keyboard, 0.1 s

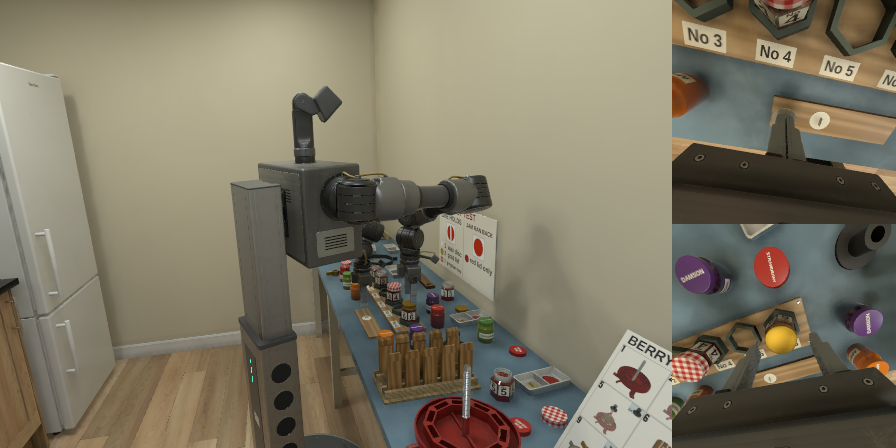R 234 568 1299, 0 100 0, 6 0 -100, 68. L 76 635 1426, 0 100 0, 15 0 -99, 0. Base. Camera 692, -1 22 97, 100 5 0

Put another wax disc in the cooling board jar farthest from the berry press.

R> d10 r14 s18 L> d6 r13 w22 x1
